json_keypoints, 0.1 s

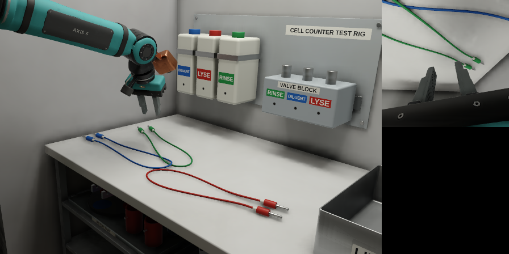R 657 197 127, 31 28 -91, -67 74 0, 34. Camera 167 -813 421, 51 81 -30, 85 -53 3
{"arm": {"points": [619.3, 163.2, 236.0, 674.6, 176.9, 127.0, 638.9, 216.8, 127.1]}}

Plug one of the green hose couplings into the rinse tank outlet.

{"arm": {"points": [628.4, 172.7, 221.0, 687.6, 207.3, 118.9, 644.8, 239.6, 119.2]}}
